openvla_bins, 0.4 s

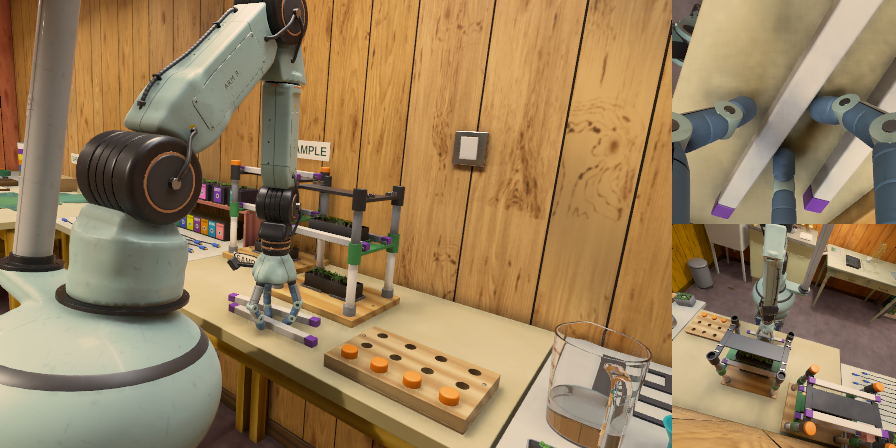R -138 205 898, -8 98 20, 61 -11 79, 44, tips 0 -31 147, 26 15 147, -26 15 147. Base. Camera 401, 8 -98 -19

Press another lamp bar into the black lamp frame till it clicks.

128 128 128 128 128 128 45 128 136 128 122 125 128 135 125 128 128 128 128
